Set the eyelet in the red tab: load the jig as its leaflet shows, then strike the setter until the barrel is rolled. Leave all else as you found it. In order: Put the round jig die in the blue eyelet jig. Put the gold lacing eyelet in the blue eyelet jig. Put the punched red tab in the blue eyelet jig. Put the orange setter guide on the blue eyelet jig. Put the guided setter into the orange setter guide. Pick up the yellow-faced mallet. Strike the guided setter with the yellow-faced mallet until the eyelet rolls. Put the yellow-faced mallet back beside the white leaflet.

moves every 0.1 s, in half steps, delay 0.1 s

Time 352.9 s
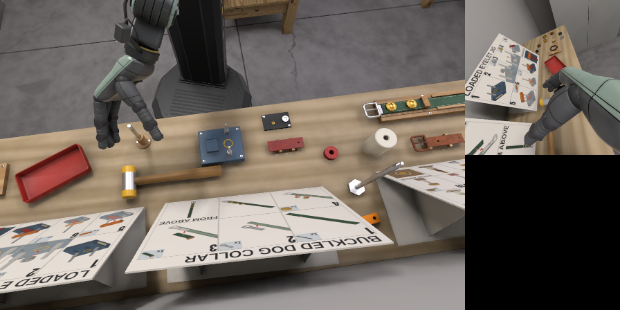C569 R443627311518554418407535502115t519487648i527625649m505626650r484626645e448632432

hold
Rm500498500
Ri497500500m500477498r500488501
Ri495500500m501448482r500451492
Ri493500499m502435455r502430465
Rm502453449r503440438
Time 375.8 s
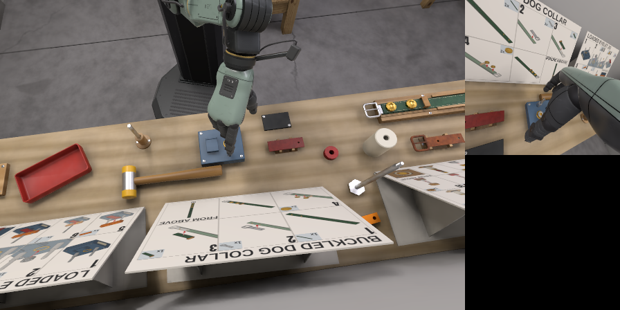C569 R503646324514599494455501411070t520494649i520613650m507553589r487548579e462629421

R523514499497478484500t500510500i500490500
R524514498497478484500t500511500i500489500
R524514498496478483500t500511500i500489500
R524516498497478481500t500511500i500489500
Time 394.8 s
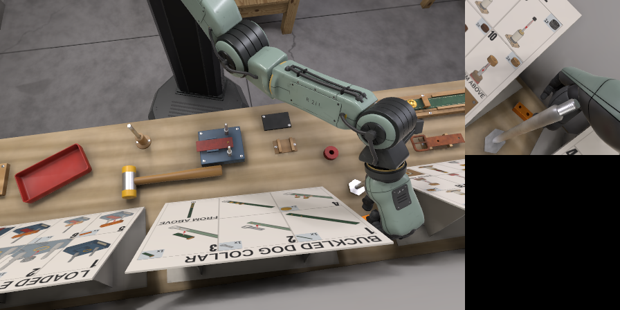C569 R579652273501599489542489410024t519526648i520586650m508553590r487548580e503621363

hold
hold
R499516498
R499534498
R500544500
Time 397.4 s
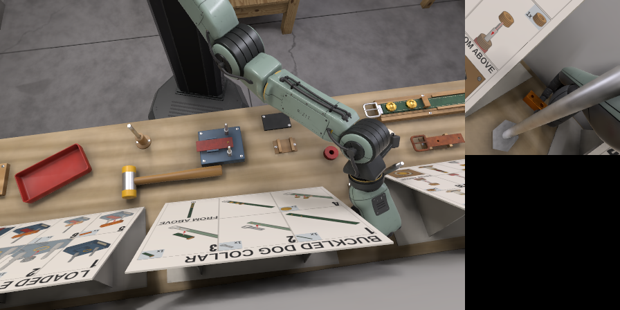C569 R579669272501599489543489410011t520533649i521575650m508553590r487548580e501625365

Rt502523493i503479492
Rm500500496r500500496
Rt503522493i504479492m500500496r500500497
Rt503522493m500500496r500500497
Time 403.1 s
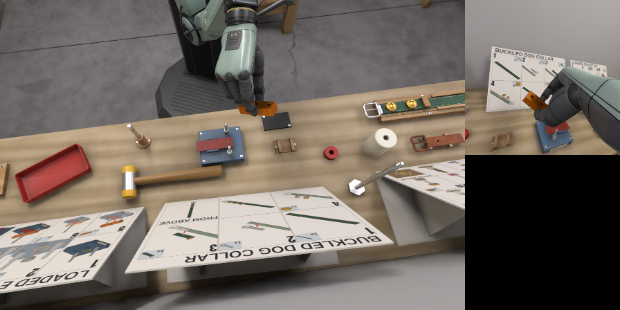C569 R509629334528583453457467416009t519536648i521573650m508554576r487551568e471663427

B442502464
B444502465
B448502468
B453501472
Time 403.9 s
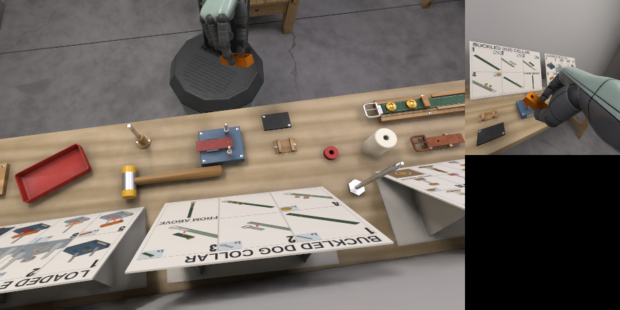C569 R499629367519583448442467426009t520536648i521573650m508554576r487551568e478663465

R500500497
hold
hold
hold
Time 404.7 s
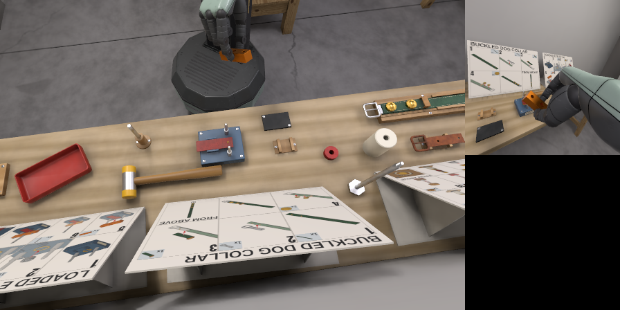C569 R498629369518583448441467427009t520536648i521573650m508554576r487551568e479663468

R499504480508510501500
R498508467513514502500
R496510456515520503500
R497512447518524503500
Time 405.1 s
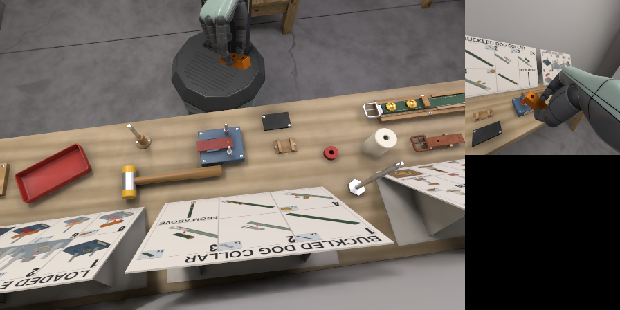C569 R498630365514586452436470429009t520536648i521573650m508554576r487551568e482660463

R496512443521526503500
R496512440521526503500
R496512440521526503500
R495514441520526504500
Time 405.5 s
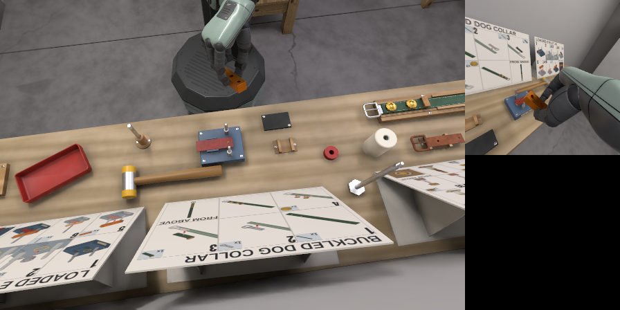C569 R497634353504593464424479438009t520536648i521573650m508554576r487551568e489650448

R496514443518524503500
R497512447517524501500
R497510450517522501500
R495510454515520503500
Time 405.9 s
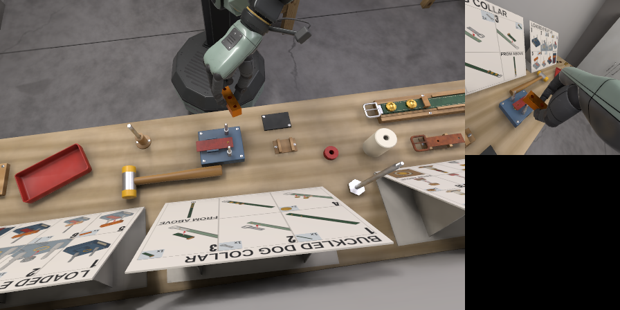C569 R496637340496598479413486452009t520536648i521573650m508554576r487551568e493637434

R495508457513518502500
R497508460513516502500
R497510463511516501500
R495512467510514499500
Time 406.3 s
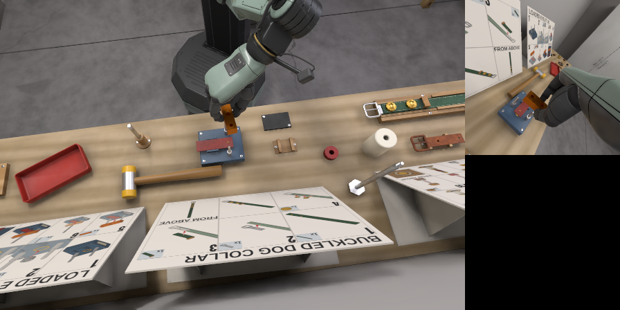C569 R495640331491599492407489464009t520536648i521573650m508554576r487551568e496622423

R497514471508510501500
R499518477507508502500
R500522487503506500500
R499522496
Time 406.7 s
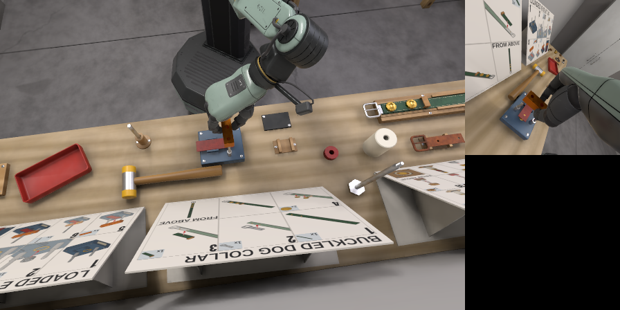C569 R494644325490599500405490472009t520536648i521573650m508554576r487551568e497608415

hold
hold
hold
hold
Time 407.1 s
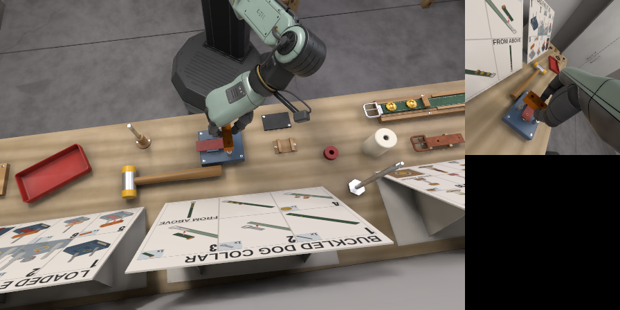C569 R494647324490599500404490473009t520536648i521573650m508554576r487551568e496608415

hold
R500502500502500499500
R500504500503498497500
R500504500
R498504501
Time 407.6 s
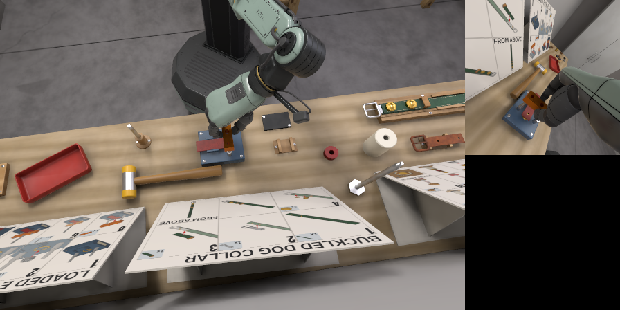C569 R494648324491600501404492472009t520536648i521573650m508554576r487551568e496608415

R500504503
R500504500
R500506500
R500506500
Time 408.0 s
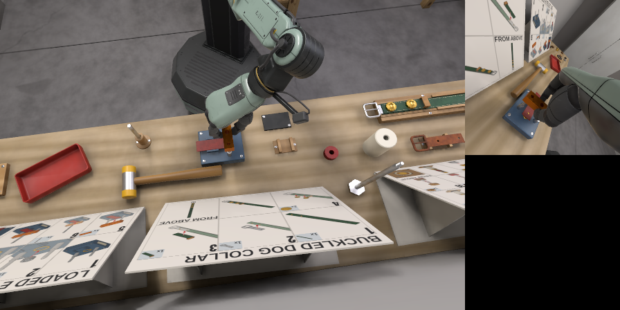C569 R494649324491600502404492472009t520536648i521573650m508554576r487551568e496608415

R500508500
R500510500
R500512500
R500510500
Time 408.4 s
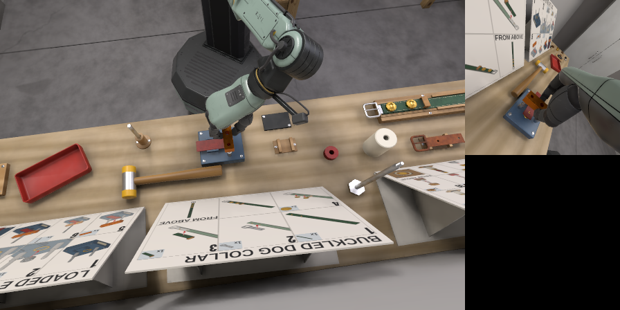C569 R494650324491600502404492472009t520536648i521573650m508554576r487551568e496609415

R500504500
hold
hold
R500502500t503522493
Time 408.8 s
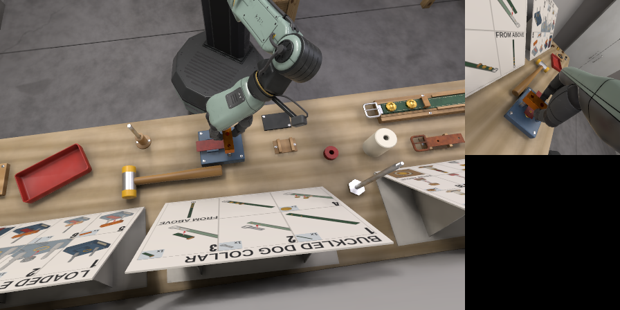C569 R494652324491600502404492472009t520536648i521573650m508554576r487551568e496609415

R500508500
R500512500
R500514500
R500514500
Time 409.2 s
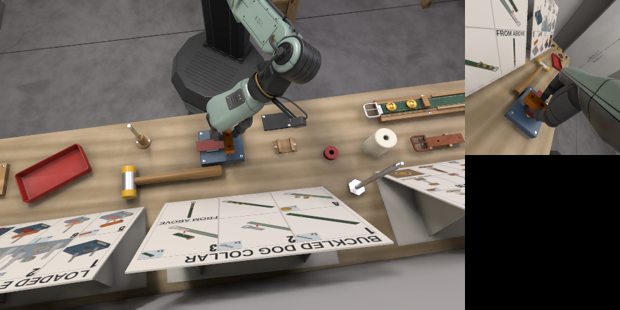C569 R494653324491600502404492472009t520536648i521573650m508554576r487551568e496610416

R500512500
R500510500
R500508500
hold
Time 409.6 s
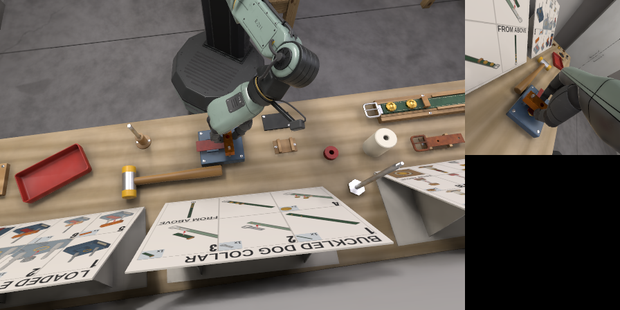C569 R494657324491600502404492472009t520536648i521573650m508554576r487551568e496610416

R500502500t502517495i502484495
Rt501506499i501495499
Rt500499500i500501500
hold
Rt500499500
Ri500501500
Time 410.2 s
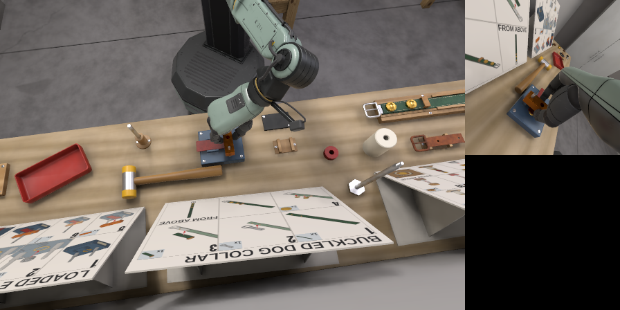C569 R494657324491600501404492472011t519534648i521575650m508554576r487551568e496610416

Rt500497500i499502500
Rt501493500i499508500m500499503r500499503
Rt500492500i499509500m500499504r500499506
Rt500496500i499507500m500499509r500499506
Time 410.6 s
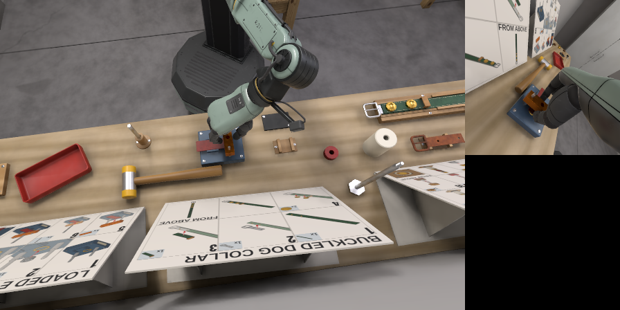C569 R494657324491600502404492472018t520530648i520580650m508554578r487551569e496610416

Rr500499507
Rm499500507r500499506
Rm499499504r500499505
Rm500500503
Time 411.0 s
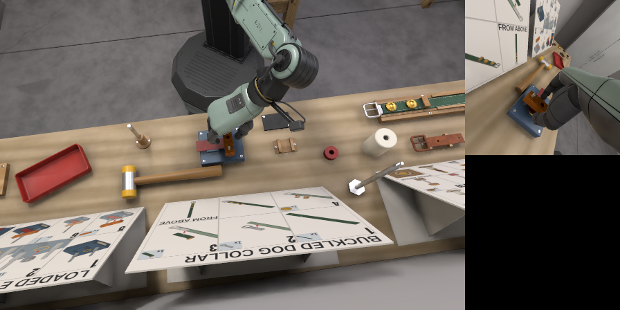C569 R494657324491600502404492472023t520527648i520586650m508553587r487549578e496610416

Rm500500502
hold
hold
R500478500
R497458500t500501500i500498500
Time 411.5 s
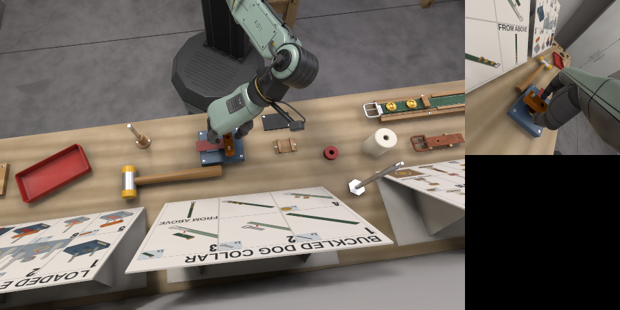C569 R494657324491600502404492472023t520527648i520586650m508552589r487549579e496610416

R483450502497498497500t500502500
R468454506493496495500t500508499i501492499m500500499r500500498
R458470507489492493500t500502500i500498500m500500501r500499500
R453486506487490490500t500504499i501495499m500501500
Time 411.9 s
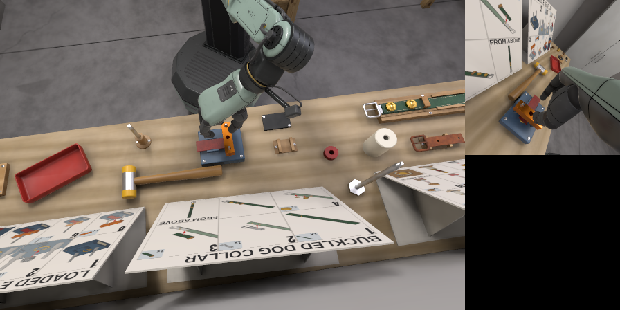C569 R490646325494600497405493470016t520531648i520581650m508552588r487549579e494613417

R450492506487490490500t500498501i500502501m500500501r500500501
R444492508484488490500
R434490509481486487500m500500501
R427490510479486484500t500499500
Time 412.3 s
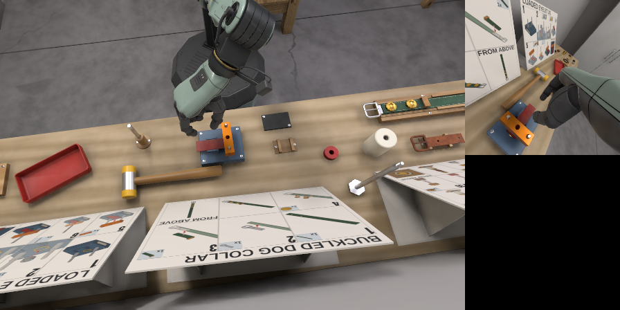C569 R478644326503599485408497462018t520530649i520583651m508552589r487548579e485627422

R423488511477484483500
R420488511476482484500
R418486509476484484500
R420488508476484484500
